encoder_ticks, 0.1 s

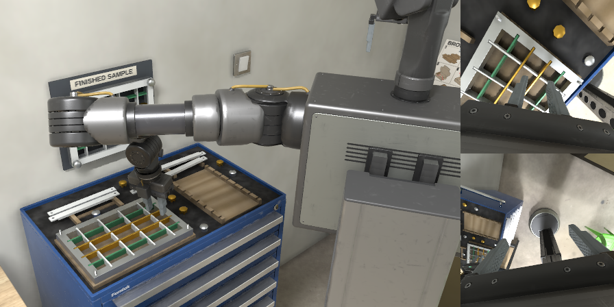R joints 143 -10 -117 70 -78 62 163, 488 12 497, 0 0 -100, 0 -100 0, 110. L joints 86 116 -113 125 -57 -12 -96, 186 575 73, 17 -3 -99, -16 -99 0, 34. Torso joints 932. Base. Camera -797 114 850, 85 22 -49, 26 -96 3
3679,1936,712,2841,1161,2749,3900,110,3022,3373,765,3473,1405,1907,957,34,932,0,0,2048

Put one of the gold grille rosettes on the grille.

3679,1936,712,2841,1161,2749,3900,110,3040,3339,736,3510,1448,1844,1100,34,932,0,0,2048
